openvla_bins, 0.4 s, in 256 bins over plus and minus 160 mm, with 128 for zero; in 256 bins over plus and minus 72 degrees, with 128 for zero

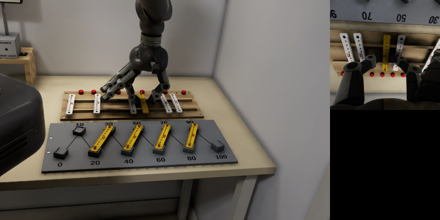R -63 -39 1024, -12 86 50, -97 -1 -22, 23, tips 0 -24 176, 30 125 157, 0 22 178, -30 124 158. Camera 520, 10 -86 -50

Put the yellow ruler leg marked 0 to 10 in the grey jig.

126 132 130 128 128 128 38 128 128 128 128 128 128 128 128 128 128 128 128
